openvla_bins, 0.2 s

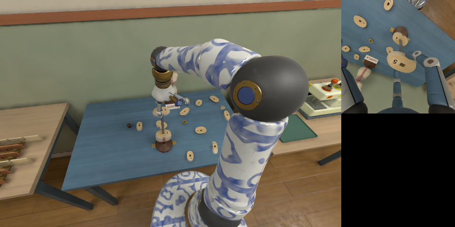R -31 -19 655, -2 62 79, -98 13 -12, 100, tips 0 -111 127, 28 13 149, -30 13 149. Base. Camera 802, 0 -66 -76

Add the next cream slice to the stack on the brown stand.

129 132 133 127 126 129 153 128 128 128 128 128 128 128 128 128 128 128 128
